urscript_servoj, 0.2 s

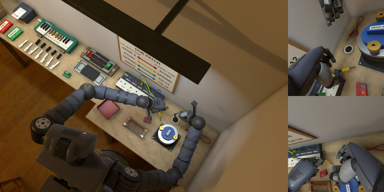R joints 30 36 -10 88 62 -91 62, 564 -263 193, -18 78 -60, 71 -32 -63, 13, tips 18 27 107, 18 66 108, 7 43 74, -10 40 66, -21 39 60. L joints 64 3 -88 72 46 -47 33, 550 -156 107, 0 -4 -100, -69 72 -3, 13, tips 18 -27 106, 18 -67 108, 6 -43 74, -10 -40 66, -21 -39 60. Torso joints 840. Base. Camera 53 -301 1647, 32 17 -93, 51 -86 2
servoj([0.5191, 0.6210, -0.1710, 1.5345, 1.0837, -1.5815, 1.0736]) # right
rq_move(220) # right
set_thumb([0.018, 0.027, 0.107]) # right
set_index([0.018, 0.066, 0.108]) # right
set_middle([0.007, 0.043, 0.074]) # right
set_ring([-0.010, 0.040, 0.066]) # right
set_little([-0.021, 0.039, 0.060]) # right
servoj([1.1155, 0.0473, -1.5355, 1.2526, 0.8070, -0.8273, 0.5713]) # left
rq_move(221) # left
set_thumb([0.018, -0.027, 0.106]) # left
set_index([0.018, -0.067, 0.108]) # left
set_middle([0.006, -0.043, 0.074]) # left
set_ring([-0.010, -0.040, 0.066]) # left
set_little([-0.021, -0.039, 0.060]) # left
set_torso([0.840])
set_base([0.000, 0.000, 0.0000])

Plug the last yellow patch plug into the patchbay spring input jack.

servoj([0.5190, 0.6206, -0.1711, 1.5357, 1.0838, -1.5819, 1.0746]) # right
set_thumb([0.017, 0.027, 0.107]) # right
set_little([-0.021, 0.039, 0.059]) # right
servoj([1.1144, -0.0098, -1.5562, 1.1317, 0.8840, -0.7851, 0.4330]) # left
set_middle([0.006, -0.044, 0.074]) # left
set_base([0.000, 0.000, -0.0004])
